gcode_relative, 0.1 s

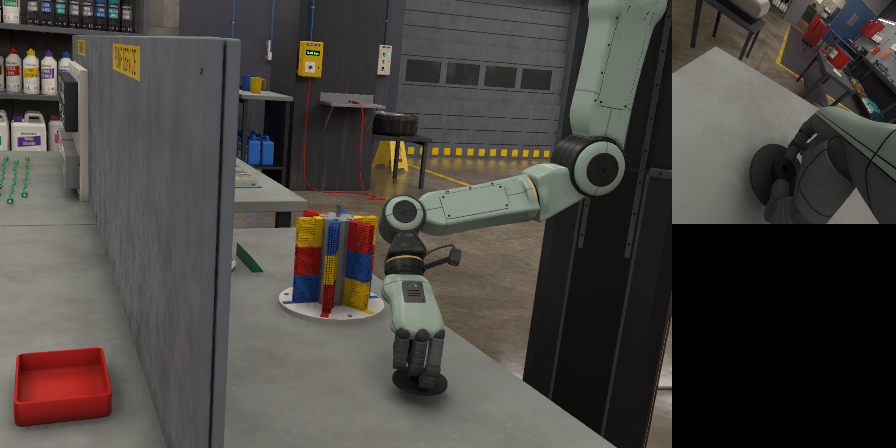R 406 -140 25, 0 0 -100, 73 68 0, 16, tips 23 31 129, 23 80 131, 8 53 78, -13 50 70. Base. Camera 1351 322 510, -81 -55 -23, -57 82 7

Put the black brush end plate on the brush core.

G91 G1 X-10.9 Y-14.7 Z15.4 A-0.1 B-0.1 C-2.6 S1.3
M100 (thumb) -0.8 1.5 -0.2
M100 (middle) 1.0 0.0 -1.0
M100 (ring) 0.0 0.0 -1.0
